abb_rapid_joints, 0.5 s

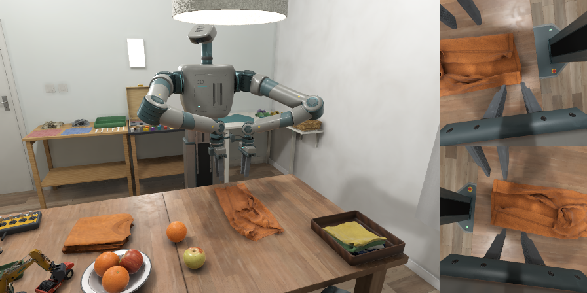R joints 83 17 -117 127 62 -68 27, 383 -23 132, 3 8 -100, 100 1 3, 41. L joints 76 33 -127 141 43 -71 29, 310 144 94, 2 -7 -100, -100 0 -2, 40. Torso joints 812. Base. Camera 1590 -399 712, -91 28 -32, 30 96 0
T_ROB_R: MoveAbsJ [82.8,17.4,-117.3,127.5,61.9,-68.4,26.6], vmax, fine, tool0;
T_ROB_R: g_MoveTo 41.2;
T_ROB_L: MoveAbsJ [76.4,33.2,-127.2,140.8,43.1,-70.5,29.3], vmax, fine, tool0;
T_ROB_L: g_MoveTo 39.8;
Set_torso [811.7];
Set_base [0.0,0.0,0.0];

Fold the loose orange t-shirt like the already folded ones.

T_ROB_R: MoveAbsJ [71.6,12.4,-122.2,129.7,46.2,-74.4,38.4], vmax, fine, tool0;
T_ROB_R: g_MoveTo 37.2;
T_ROB_L: MoveAbsJ [68.6,32.7,-125.5,139.0,36.5,-74.2,29.5], vmax, fine, tool0;
T_ROB_L: g_MoveTo 35.8;
